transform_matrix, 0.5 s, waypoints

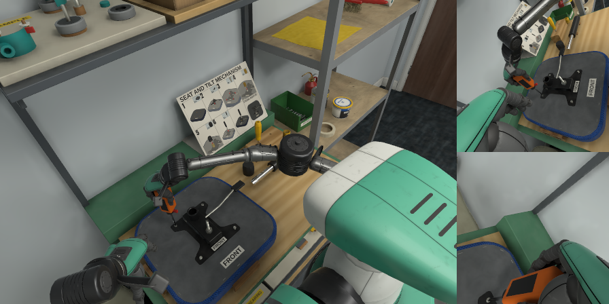R 607 156 257, 4 -11 -99, 90 44 -1, 35, tips 16 18 124, 19 68 125, 4 69 125, -12 69 120, -28 86 110. L 343 338 418, 1 0 -100, -70 71 -1, 96, tips 15 12 123, 21 -106 124, 4 -106 125, -13 -107 122, -28 -104 102. Base. Camera -8 368 1027, 55 -46 -69, -69 -72 -8
right matrix: -0.443 0.896 0.037 0.607 0.890 0.444 -0.107 0.156 -0.112 -0.015 -0.994 0.257; gripper: 0.035; thumb: 0.016 0.018 0.124; index: 0.019 0.068 0.125; middle: 0.004 0.069 0.125; ring: -0.012 0.069 0.120; little: -0.028 0.086 0.110
left matrix: -0.712 -0.702 0.010 0.343 -0.702 0.712 -0.004 0.338 -0.004 -0.009 -1.000 0.418; gripper: 0.096; thumb: 0.015 0.012 0.123; index: 0.021 -0.106 0.124; middle: 0.004 -0.106 0.125; ring: -0.013 -0.107 0.122; little: -0.028 -0.104 0.102
base: 0.000 0.000 0.000

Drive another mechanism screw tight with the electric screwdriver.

right matrix: -0.648 0.759 0.067 0.604 0.753 0.651 -0.093 0.155 -0.114 -0.010 -0.993 0.262; gripper: 0.020; thumb: 0.027 0.066 0.103; index: 0.019 0.040 0.114; middle: 0.005 0.054 0.119; ring: -0.012 0.060 0.118; little: -0.028 0.088 0.110
left matrix: -0.712 -0.702 0.009 0.343 -0.702 0.712 -0.003 0.338 -0.004 -0.009 -1.000 0.418
